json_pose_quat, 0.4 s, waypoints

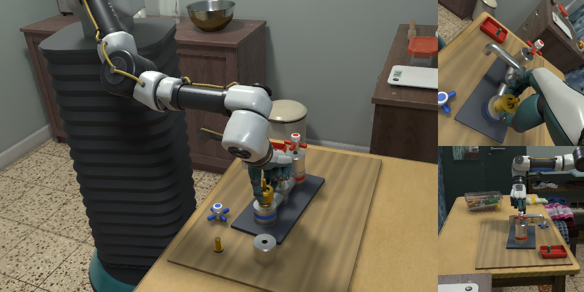R 455 -457 103, 1 0 -100, 38 93 0, 30, tips 15 24 124, 24 70 125, 6 69 125, -10 42 56, -22 42 51. Base. Camera 512 -1253 682, -16 85 -50, 99 15 -7
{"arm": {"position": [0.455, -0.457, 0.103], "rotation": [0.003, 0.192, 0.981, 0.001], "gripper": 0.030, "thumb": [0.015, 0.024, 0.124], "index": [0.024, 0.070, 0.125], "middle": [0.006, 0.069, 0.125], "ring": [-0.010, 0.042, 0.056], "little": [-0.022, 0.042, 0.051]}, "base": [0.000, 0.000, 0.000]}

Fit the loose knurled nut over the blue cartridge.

{"arm": {"position": [0.456, -0.457, 0.092], "rotation": [0.000, 0.111, 0.994, 0.002], "gripper": 0.015, "thumb": [0.016, 0.038, 0.121], "index": [0.023, 0.062, 0.124], "middle": [0.006, 0.062, 0.123], "little": [-0.022, 0.041, 0.052]}}
